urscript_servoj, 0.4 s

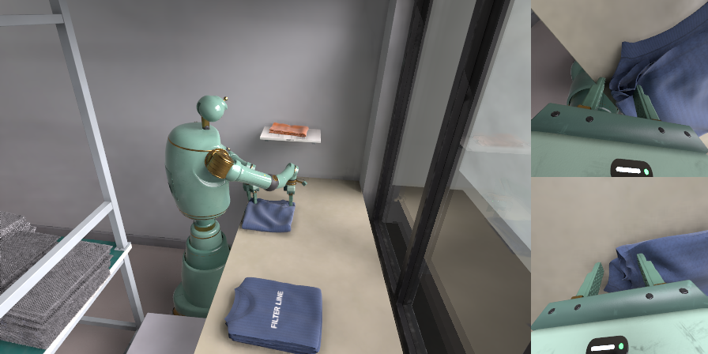R joints 62 -1 -64 47 79 -109 -72, 538 -62 817, -3 -13 -99, -51 -85 13, 60. L joints 46 27 -79 114 76 -104 -51, 323 50 817, 4 -13 -99, 26 -95 14, 50. Torso joints 361. Base. Camera -289 -1525 1877, 36 81 -47, 91 -40 1
servoj([1.0750, -0.0140, -1.1232, 0.8215, 1.3831, -1.9042, -1.2494]) # right
rq_move(116) # right
servoj([0.8061, 0.4752, -1.3854, 1.9891, 1.3339, -1.8170, -0.8944]) # left
rq_move(139) # left
set_torso([0.361])
set_base([0.000, 0.000, 0.0000])

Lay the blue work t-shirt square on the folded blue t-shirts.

servoj([1.0732, -0.0161, -1.1244, 0.8115, 1.3769, -1.8894, -1.2609]) # right
servoj([0.7878, 0.4786, -1.3734, 1.9845, 1.2946, -1.7629, -0.9336]) # left
rq_move(162) # left
set_base([0.000, 0.000, 0.0004])
